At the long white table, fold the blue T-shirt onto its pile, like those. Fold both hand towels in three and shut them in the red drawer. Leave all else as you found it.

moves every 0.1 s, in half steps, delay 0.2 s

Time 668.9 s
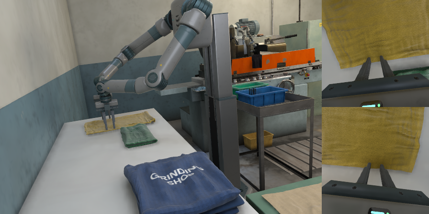C512 R392609685503599490403500478035e440499747 L411609624498599510598500522035e492536586

R502506500
R502504500 L504504500
hold
hold
hold
R502502500500500500490 L504506500502500500490
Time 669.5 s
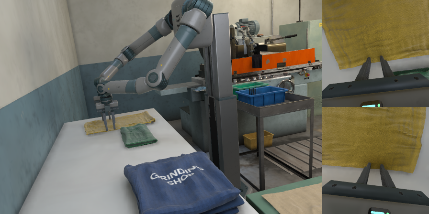C512 R392610685503599490402500478035e440500746 L411610624497599510598501522035e492536587

R502502500500500500490 L504504500502500500490
L504504498502500500496
L504504498500500500500
R504504500500500502493 L504504498500500500492
hold
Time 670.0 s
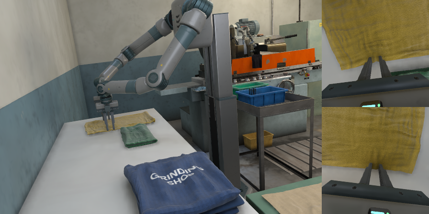C512 R392610685503599490402500478025e440500746 L411610624497599510598501522026e492536586

R504504500
R504502500
R504502500502500500493 L504504498500500500493
R504504500
hold
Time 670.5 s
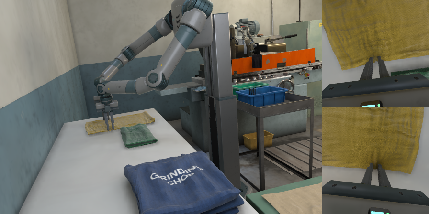C512 R392610685502599489402499478012e440500747 L411610624497599510598501522012e492537587

hold
R504502502500500500495 L504504498500500498495
hold
R504504502 L504506498
hold
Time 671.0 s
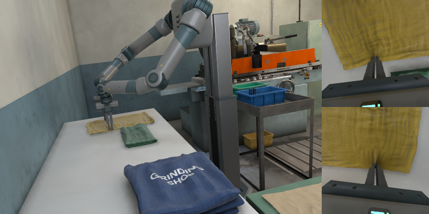C512 R392610685502599490403499478006e440500747 L411610624497599510598501522006e492536587

L504504498
L504504498500500500490
hold
hold
hold
hold
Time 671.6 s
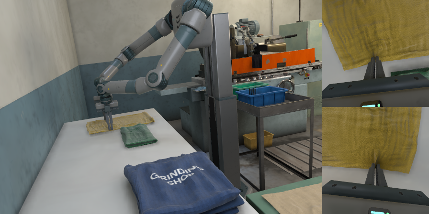C512 R392610685502599490403499478006e440500747 L411610624497599510598501522004e492536587

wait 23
L504506498
hold
L504504498
hold
hold
hold
hold
hold
hold
hold
hold
hold
hold
hold
hold
hold
hold
hold
hold
hold
hold
hold
hold
L504506498
hold
L504504498
hold
hold
R508490502500500500500 L506492500500500500500
R510474504 L508476500500500502500
R516452505498500504500 L512454502500500504500
R518430507496500506500 L516432501502500508500
R524416509494502508500 L520418501502498508500
R530410509494502506500 L524410503502498510500
R532408509494502506500 L526408505502500510500e511504478
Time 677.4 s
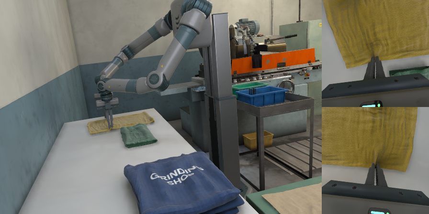C512 R394603686500599489403497478006e441494755 L412603625494599510597503522004e495539583

R534410509494500506500 L528410503502500510500e511504476
R536412511492500508500 L528412505502500510500
R538412511492500508500 L532412505504500510500
R540410511490500508500 L534412507504500510500
R542410510490500508500 L536412507504500510500
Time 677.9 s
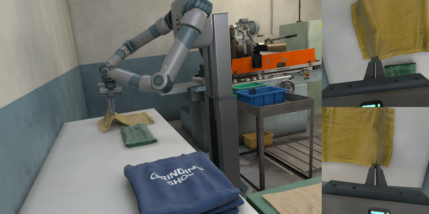C512 R400584689494599484403490479006e445485769 L417584626487598512597510523004e499540579

R540410509490500508500 L534412509504500512500
R536410509492500508500 L532410507504500512500e500498490
R534410507492500508500 L528408505504500512500e494494490
R530406507492500508500 L526408503502500512500e488490492
R526404505492500510500 L522406503502498512500e484490499
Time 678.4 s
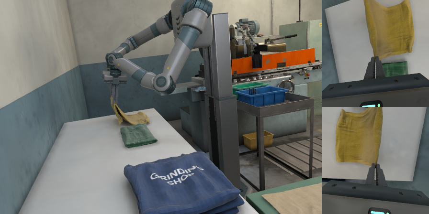C512 R408566691487597478404483480006e451477781 L424566628479597515596517523004e501541577

R524404507492500510500 L520406503503498514500e478484495
R522404505492500510500 L518404503503500514500e465468471
R522404503490500510500 L518404501503500514500e454452448
R520404503490502510500 L516404501503500514500e446438434
R518404501492502510500 L516404501505500514500e444432434
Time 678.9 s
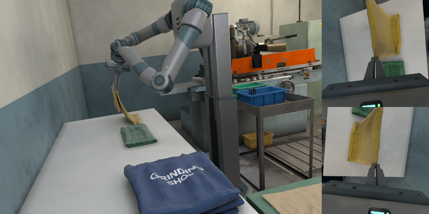C512 R412547693480594472405475481006e457469790 L428547629470594516593526524004e496537573

R516406501492500510500 L514408501504500512500e444430442
R514414501492500510500 L512414502502500512500e448430450
R512426502494500510500 L510428502502500510500e457440464
R510442502496500508500 L508442500502500508500e467452473
R506464500 L506464500e481470483
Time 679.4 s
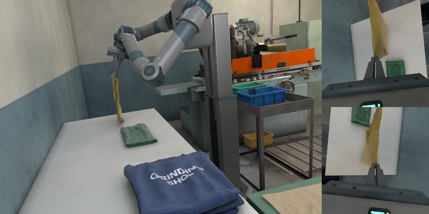C512 R415528693473590467407466484006e462462796 L430528629461590518591534525004e485523561

R504482498498500502500
L502492498500500502500
hold
hold
hold
